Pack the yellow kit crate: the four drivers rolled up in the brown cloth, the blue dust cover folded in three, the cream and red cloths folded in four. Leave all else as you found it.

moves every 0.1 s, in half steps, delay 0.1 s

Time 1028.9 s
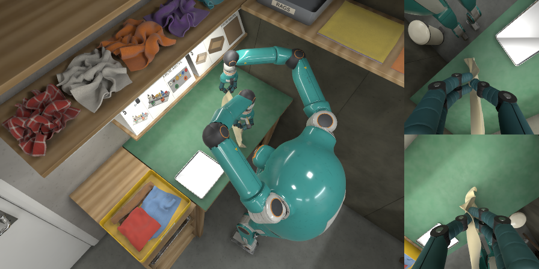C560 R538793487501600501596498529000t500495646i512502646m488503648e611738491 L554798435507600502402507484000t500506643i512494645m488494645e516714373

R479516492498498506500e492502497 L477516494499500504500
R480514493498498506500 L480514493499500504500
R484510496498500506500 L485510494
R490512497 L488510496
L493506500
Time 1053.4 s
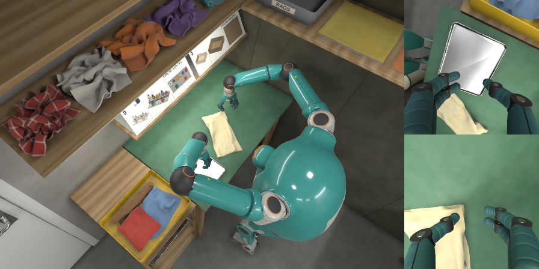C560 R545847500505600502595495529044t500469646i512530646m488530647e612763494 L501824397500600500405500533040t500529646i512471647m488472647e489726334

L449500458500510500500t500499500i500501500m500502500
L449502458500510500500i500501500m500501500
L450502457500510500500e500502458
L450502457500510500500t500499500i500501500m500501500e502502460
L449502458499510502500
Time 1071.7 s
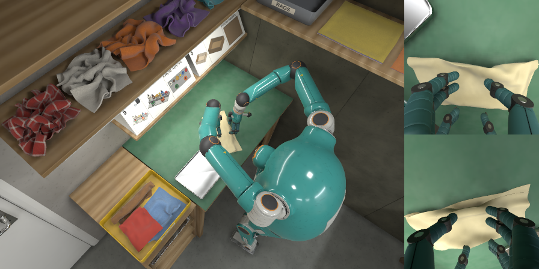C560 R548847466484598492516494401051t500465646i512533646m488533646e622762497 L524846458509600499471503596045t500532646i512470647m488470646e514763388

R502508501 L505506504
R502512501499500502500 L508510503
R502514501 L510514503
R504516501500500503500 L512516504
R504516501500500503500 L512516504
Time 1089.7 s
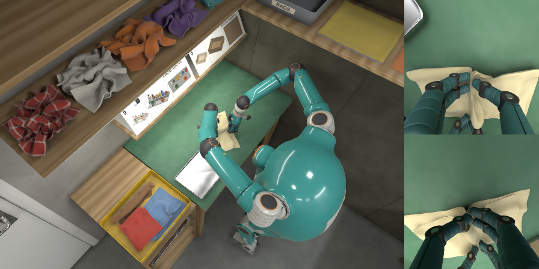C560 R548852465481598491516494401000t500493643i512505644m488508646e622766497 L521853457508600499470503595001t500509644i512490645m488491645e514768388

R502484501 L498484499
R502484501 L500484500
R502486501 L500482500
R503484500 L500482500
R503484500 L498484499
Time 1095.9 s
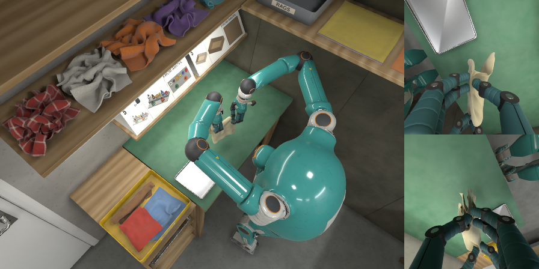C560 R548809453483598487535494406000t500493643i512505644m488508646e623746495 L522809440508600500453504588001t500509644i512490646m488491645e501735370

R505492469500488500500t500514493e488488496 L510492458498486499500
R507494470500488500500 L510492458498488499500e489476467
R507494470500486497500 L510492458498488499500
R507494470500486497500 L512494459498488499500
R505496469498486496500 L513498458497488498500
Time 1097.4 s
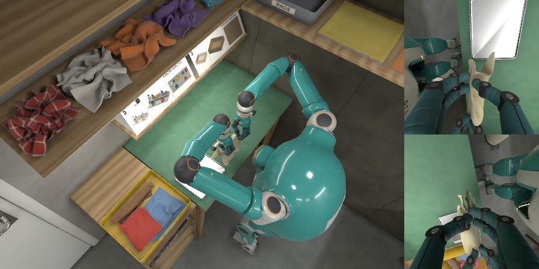C560 R553806427500598479566485426000t500493643i512505645m488508646e607744491 L533806406515599497427513567001t500509644i512490645m488491645e493724345

R508500469499488494500 L515500459495490496500
R506500475498490496500 L512500467498492496500e499490474
R506500482498494496500 L509500477498494496500
R503500492 L504500488
R501500498500498500500
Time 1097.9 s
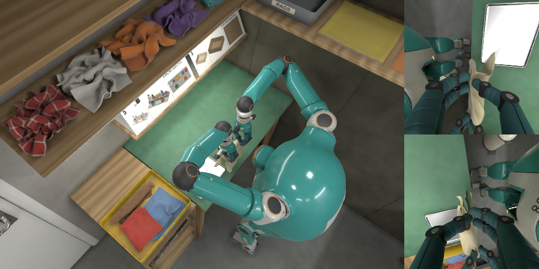C560 R554805420506597478572481433000t500493643i512505645m488508646e601744488 L537805398519598496423517561001t500509644i512490645m488491645e492722339

hold
R502500501500500500500
hold
hold
hold
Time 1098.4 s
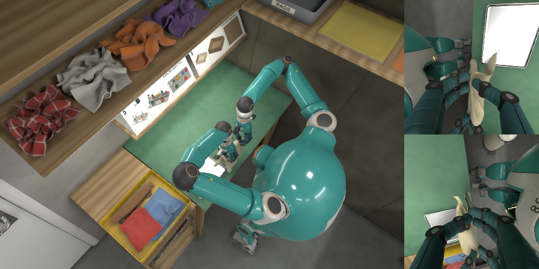C560 R555805420506597478572481433000t500493643i512505645m488508646e600744488 L537805397519598496423517561001t500509644i512490645m488491645e492722338

hold
B500503500
B500506500
B499510500
B499513500
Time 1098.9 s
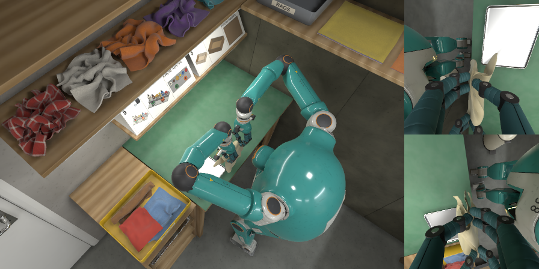C560 R554805419505597478572481433000t500493643i512505645m488508646e600744487 L536805396519598496423518561001t500509644i512490645m488491645e491722338

B499516500
B499519500
R499502502 B498522500
B498525500
B498527500
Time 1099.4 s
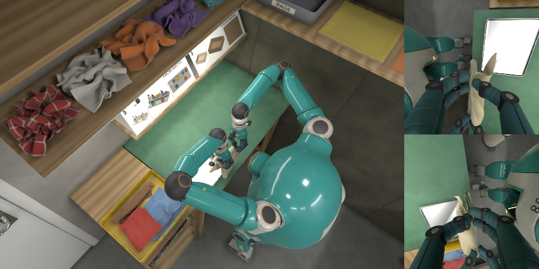C560 R548805410505597478572481433000t500493643i512505645m488508646e594744479 L530805388519598496423518561001t500509644i512490645m488491645e486722330

B498530500
B498532500
B498534500
B498535500
B498536500
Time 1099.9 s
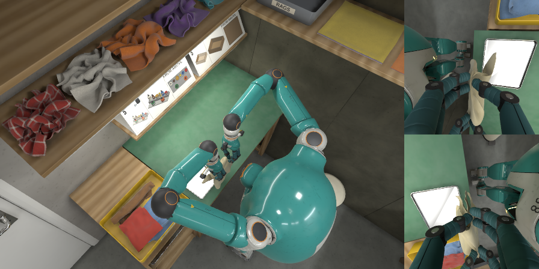C560 R538805396506597478572481433000t500493643i512505645m488508646e585744466 L521805373519598496423518561001t500509644i512490645m488491645e477722316

B498537500
B498538500
B497539500
B497539500
B498539500
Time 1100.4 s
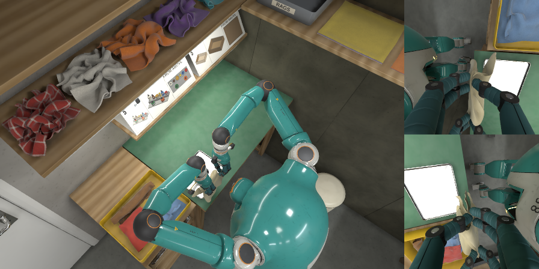C560 R527805378506597478572481433000t500493643i512505645m488508646e574744449 L509805356519598496423518561001t500509644i512490645m488491645e465722299

B498539500
B497538500
B497537500
B498535500
B498534500
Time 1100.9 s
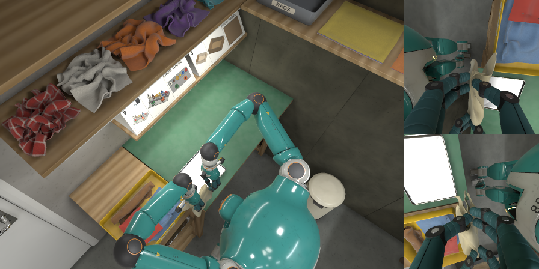C560 R515805361506597478572481433000t500493643i512505645m488508646e562744431 L497805339519598496423517561001t500509644i512490645m488491645e454722281

B498532500
B498530500
B498527500
B499525500
B499523500
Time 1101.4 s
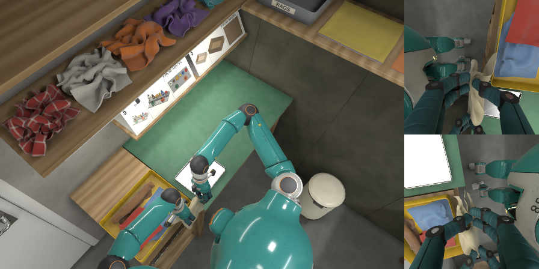C560 R506805347506597478572481433000t500493643i512505645m488508646e552744417 L488805325519598496423517561001t500509644i512490645m488491645e444722267

B499520500
B499516500
B499513500
B499510500
B499507500
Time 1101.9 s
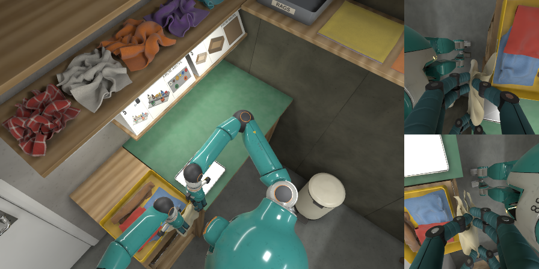C560 R500805339506597478572481433000t500493643i512505645m488508646e546744408 L483805317519598496423517561001t500509644i512490645m488491645e438722259

hold
hold
hold
R502500501
hold
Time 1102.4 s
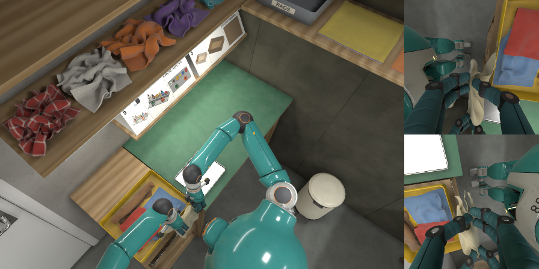C560 R500805339506597478572481433000t500493643i512505645m488508646e546744407 L482805316519598496423518561001t500509644i512490645m488491645e437722257

hold
L500500500
hold
hold
hold
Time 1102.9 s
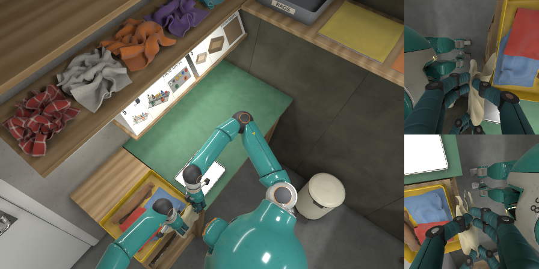C560 R500805338506597478572481433000t500493643i512505645m488508646e545744407 L482805316519598496423518561001t500509644i512490645m488491645e437722257

hold
hold
hold
hold
hold
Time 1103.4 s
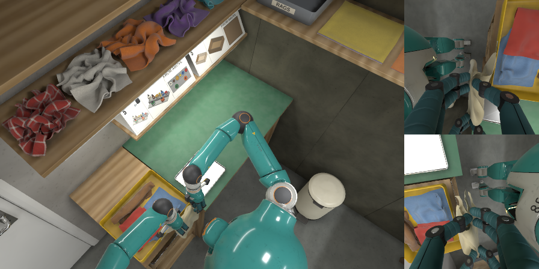C560 R500805338506597478572481433000t500493643i512505645m488508646e546744407 L482805316519598496423518561001t500509644i512490645m488491645e437722257

hold
hold
hold
R501506498498500499500 L502504497498500499500
R505512496498500496500 L505512496498500496500
R508518496496500495500 L509520494496500495500
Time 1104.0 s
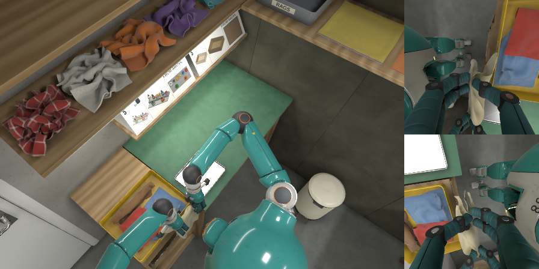C560 R500806338506597478572480433000t500493643i512505645m488508646e545744407 L483806316520598495423518561001t500509644i512490645m488491645e437722258

R509524494495500494500 L510524493495500494500
R510526493495500494500 L512526494495500494500
R509528494495500494500 L509526494496500492500
R508528496493500493500 L506528495494500491500
R504530498494500491500 L505530496493500493500
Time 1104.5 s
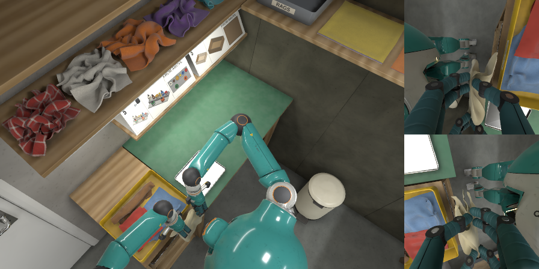C560 R503813336512596473571473435000t500493643i512505645m488508646e545749408 L486813314526596491425526560001t500509644i512490646m488491645e436727260

R502530501496500492500 L503530500493500493500
R500530503495498494500 L502530501494500491500
R499530502493498493500 L499530502496500492500t500486493
R498530503495500494500 L496530502495500494500
R498530503495500494500 L495528504495500494500
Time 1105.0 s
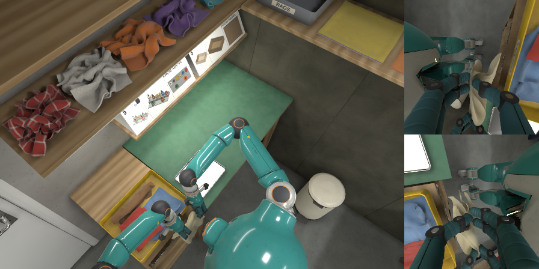C560 R503821336519593468569464437000t500493643i512505645m488508646e544756408 L486821314533593485427535559001t500509644i512490646m488491645e434735263

R495530504495500494500 L495528504495500494500
R493528507495500494500 L493528507495502494500
R490526510495500494500 L489526509495500494500
R485520514496500495500 L483520513496500495500
R479514515 L479514515
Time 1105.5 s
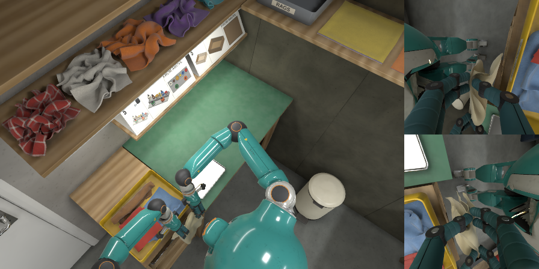C560 R501829338525590463566456439000t500493643i512505645m488508646e543763407 L484828316539590480429543557001t500509644i512490646m488491645e433742267

R478510516 L478512516m500512495
R477508518 L478510516
R477508518 L477506518
R477506518500500500500 L477504518
R477504518 L477504518498500499500
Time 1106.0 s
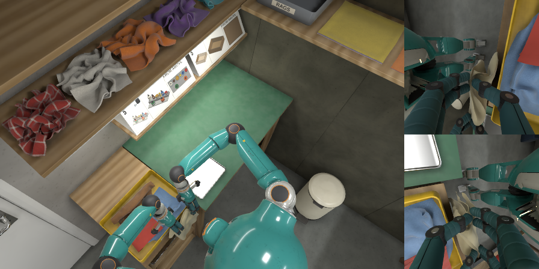C560 R495831343525589463566456439000t500493643i512505645m488508646e541765406 L478831321539590480430543557001t500509644i512490646m488491645e432746269

R474502519498500499500 L477502518
R474500519 L474502519
R477500518502500501500 L476500520502500501500
R477500518 L477500518
R477500518 L477500518
